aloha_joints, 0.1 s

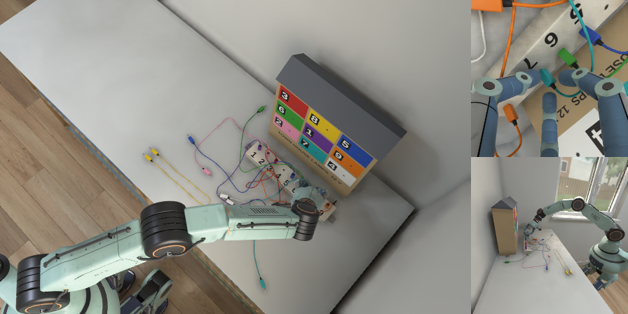R joints 43 47 64 53 48 -85, 601 -399 58, 60 13 -79, 77 17 62, 24, tips 0 -20 147, 17 10 146, -17 10 146. Torso joints 166. Base. Camera 143 -432 1284, 31 21 -92, 58 -81 1
[0.742, 0.828, 1.108, 0.928, 0.842, -1.490, 0.17, 0.000, -0.020, 0.147, 0.017, 0.010, 0.146, -0.017, 0.010, 0.146, 0.166, 0.000, 0.000, 0.000]

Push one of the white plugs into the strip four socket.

[0.743, 0.829, 1.108, 0.928, 0.842, -1.489, 0.16, 0.000, -0.019, 0.147, 0.017, 0.010, 0.147, -0.016, 0.009, 0.146, 0.166, 0.000, 0.000, 0.000]
